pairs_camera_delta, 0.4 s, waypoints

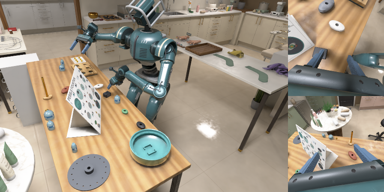R -471 -324 1338, -46 85 -26, -84 -32 43, 110. L -243 -80 1471, -49 46 74, 63 -40 66, 74. Base. Camera 820, 5 -84 -55

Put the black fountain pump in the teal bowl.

L: position x=-25 y=+28 z=-30 rotation rx=+0.0 ry=-0.8 rz=-0.6 | base forward=+0 left=+0 turn_left=+0.0
